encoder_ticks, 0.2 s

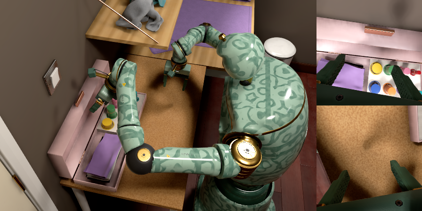R joints 81 53 -57 137 134 -131 35, 401 -198 102, 7 8 -99, 100 2 7, 78. L joints 114 23 -75 91 106 -115 97, 644 90 255, 55 -2 -84, -8 -100 -3, 89. Torso joints 191. Base. Camera 275 775 1113, 13 -63 -76, -98 -22 2
2966,2656,1399,3611,3568,560,2448,78,3341,2315,1194,3086,3249,744,3152,89,191,0,0,2048

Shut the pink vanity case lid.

2965,2656,1400,3611,3568,561,2447,78,3331,2252,1202,2971,3186,766,3123,92,191,0,0,2048
